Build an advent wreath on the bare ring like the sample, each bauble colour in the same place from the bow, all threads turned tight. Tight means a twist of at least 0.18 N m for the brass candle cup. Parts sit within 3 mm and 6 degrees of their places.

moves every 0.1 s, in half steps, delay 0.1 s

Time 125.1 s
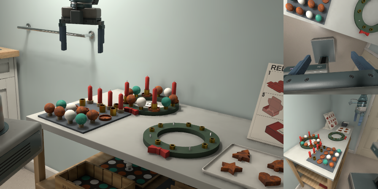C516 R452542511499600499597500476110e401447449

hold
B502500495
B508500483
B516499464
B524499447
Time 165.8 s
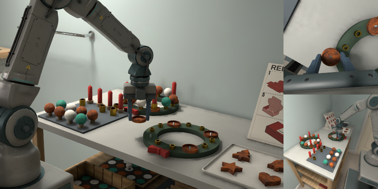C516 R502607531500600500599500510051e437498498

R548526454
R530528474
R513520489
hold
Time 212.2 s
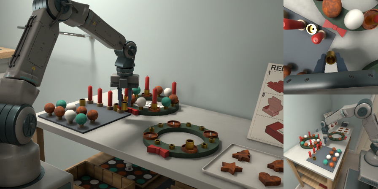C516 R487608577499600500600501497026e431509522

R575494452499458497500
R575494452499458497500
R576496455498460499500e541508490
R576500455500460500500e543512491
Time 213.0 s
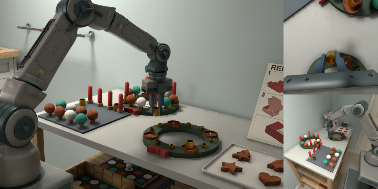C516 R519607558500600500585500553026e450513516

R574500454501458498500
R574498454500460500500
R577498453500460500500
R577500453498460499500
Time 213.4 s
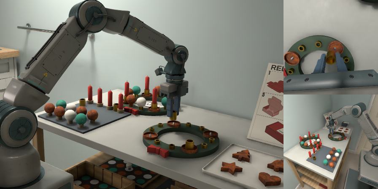C516 R534607548500600500566500575026e461517511

R575500452498460499500
R573498455500460500500
R576498455500460500500
R576500455501460498500e552538480
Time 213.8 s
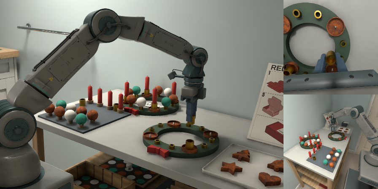C516 R550607539500600500543500591026e472523506

R571502456501462498500
R556512466498470499500
R537518478498482499500
R517516491500492500500
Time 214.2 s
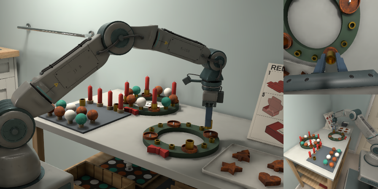C516 R562609532500600500522500597026e480531503

hold
hold
hold
hold
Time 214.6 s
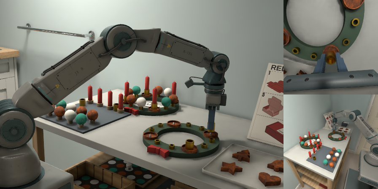C516 R562610531500600500521500598026e481531503

hold
R500502500
R502506501
R502508501
R502508501
R500508500
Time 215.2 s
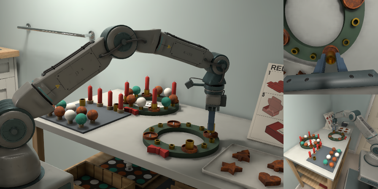C516 R563611532500600500521500598026e482532503

R500508500
R498508499
R498508499
R500508500
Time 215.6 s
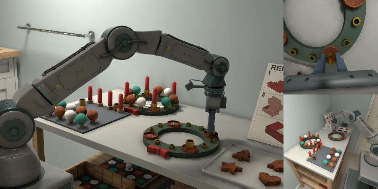C516 R563613532500600500521500598026e482532503

R500504500
hold
hold
R500502500500542500500
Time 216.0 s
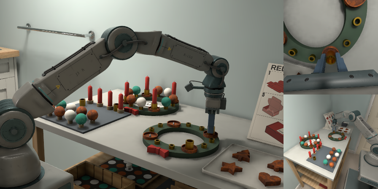C516 R563613532500600500521500598026e482532503

R500502500500586500500
R500502500502610501500
R498502499503610499500
R498502499503610499500e488504528
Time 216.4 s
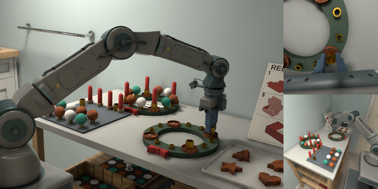C516 R563613532500600500577500563026e481533507

R498502499502610501500
R498502499500612500500
R497502498500612500500
R497502498502612501500
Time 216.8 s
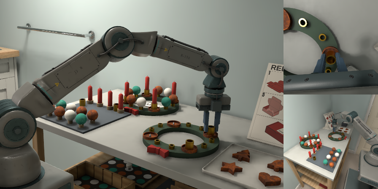C516 R563613532500600500600500491026e479535512

R497502498502610501500
R495502497502610501500
R494502499500610500500
R494502499502612501500e492512525
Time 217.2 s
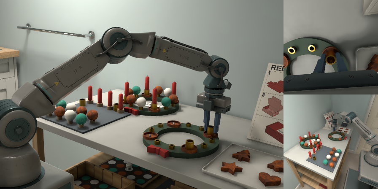C516 R563613532501600500565500424026e478536515

R494502499502612501500
R494502499501612503500
R494502499501610503500
R493502500502610501500
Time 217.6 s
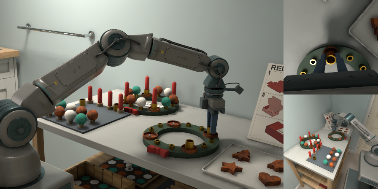C516 R563613531501600500492500400026e477539519

R493502500502610501500
R495502501503612502500e495518520
R495502501503612502500
R495500501502610501500
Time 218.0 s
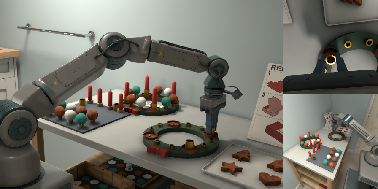C516 R563613531500600499424500435026e476543523

R495500501503610499500
R495500504503610499500
R495500504503610499500
R495500504503610499500e493516519
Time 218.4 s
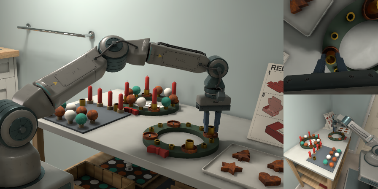C516 R563613531500600499400500507026e475545525

R496500502503604499500
R496500502502568501500
R498500503500528500500
hold
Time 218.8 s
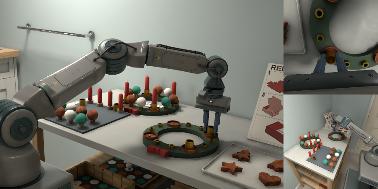C516 R563613531500600500415500553026e475547527

hold
R500500500
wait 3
R499500502500500500510
R499500502500500500509
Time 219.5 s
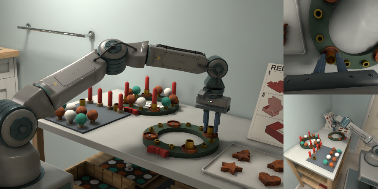C516 R563613531500600500415500553030e475547527

hold
hold
R501500498500498500500
R500500500500464500500
R499500502500422500500
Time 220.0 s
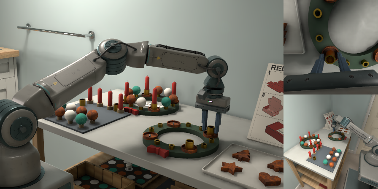C516 R563614531500600500414500551035e475547527

R499500502500396500500
R499500502498390499500
R500500500498390499500e501488491
R498498499497390501500
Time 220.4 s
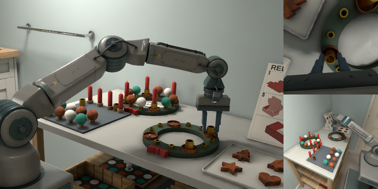C516 R563614532501600500402500482035e475543524

R501498498499390502500
R500500500500388500500
R500500500500388500500
R500500500498390499500
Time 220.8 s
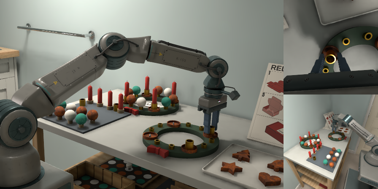C516 R563614532500600500443500418035e476540521

R500500500497390501500e503492488
R500500500497390501500
R500498500497390501500
R500498500500390500500
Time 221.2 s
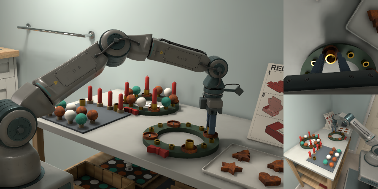C516 R563614532500600500518500402035e477538517

R500500500500388500500
R500500500498388499500
R501500498498390499500e504492486
R498498499497390501500
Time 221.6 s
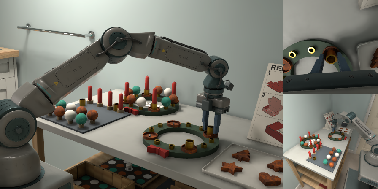C516 R563614532501600500582500443035e478535513

R500500500497390501500
R500500500500388500500
R500500500500388500500
R500500500498390499500
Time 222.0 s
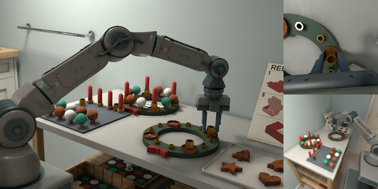C516 R563614532500600500598500518035e480534509

R500500500498390499500
R500500500497390501500e507498485
R501500498497390501500
R499500502498392499500
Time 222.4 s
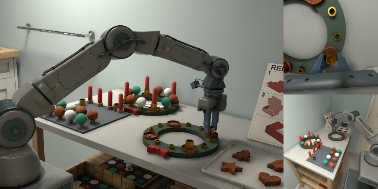C516 R563614532500600500557500582035e481533505

R498498499500424500500
R500498500500466500500
hold
hold
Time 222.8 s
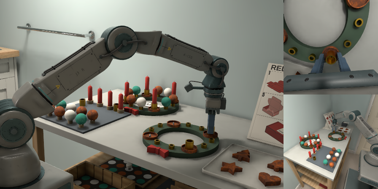C516 R563614532500600500516500599035e482532503

R498500499500502500495
hold
R500500500500500500495
hold
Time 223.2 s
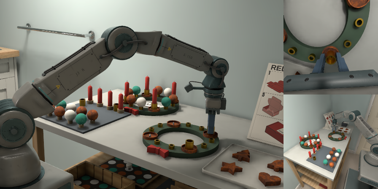C516 R563614532500600500517500599026e482532503

R500500500500500500495
hold
R500500500500502500495
R500500500500536500504
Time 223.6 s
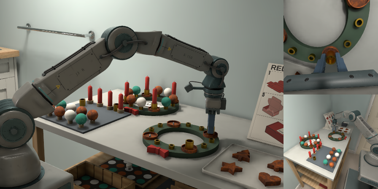C516 R563614532500600500517500598025e482532503

R500500500502578501500
R500500500502604501500
R500500500503610499500
R500500500503610499500e489504526
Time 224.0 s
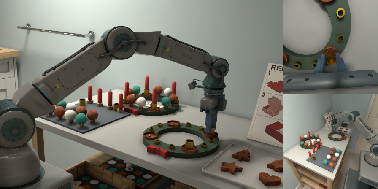C516 R563614532500600500573500569025e481533506

R498500499503610499500
R498500499503612499500
R498500499503612499500
R498500499503612499500
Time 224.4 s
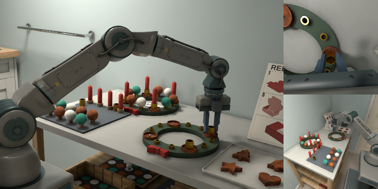C516 R563614532500600500600500497025e479535511

R497500498500610500500
R497500498500610500500
R497500498500612500500e490510524
R496500500502612501500
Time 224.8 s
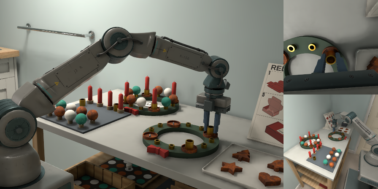C516 R563614531500600500568500427025e478537515

R497500501501610498500
R497500501501610498504
R497500501502612501500
R497500501502612501500e494518522
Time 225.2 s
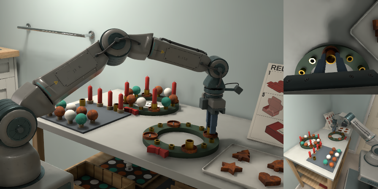C516 R563614531500600500497500400024e477539519

R497500501502610501500
R497500501503610499500
R497500501503612499500
R497500501503612499500
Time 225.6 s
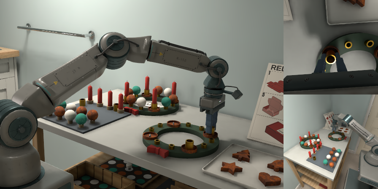C516 R563614531500600499427500432024e476542522

R497500501503610499500
R497500501503610499500e494516517
R497500501503612499500
R497500501503612499500
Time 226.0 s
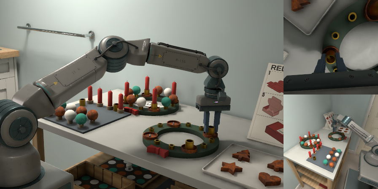C516 R563614531500600499400500503024e476546525

R497500501503608499500
R497500501501576498500
R496500502501534498500
hold
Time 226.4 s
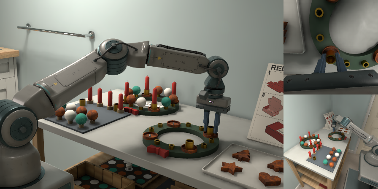C516 R563614531500600500416500554024e475547527

hold
R500498500500500500500
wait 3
R497498501500498500511
hold
